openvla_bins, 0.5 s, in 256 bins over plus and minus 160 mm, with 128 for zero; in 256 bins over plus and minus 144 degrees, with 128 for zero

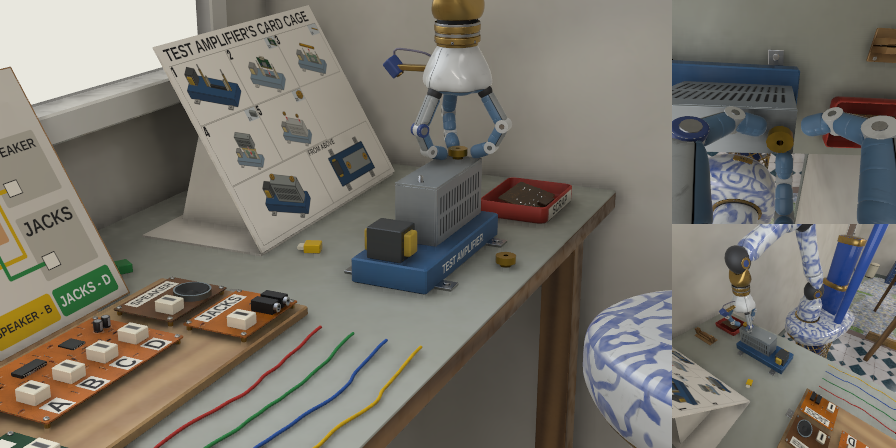R 161 -92 1492, 3 94 33, 82 -21 53, 38, tips 0 -27 132, 23 13 132, -23 14 132. Camera 503, -2 -95 -32

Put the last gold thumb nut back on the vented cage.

142 109 82 127 103 119 67 128 128 128 128 128 128 128 128 128
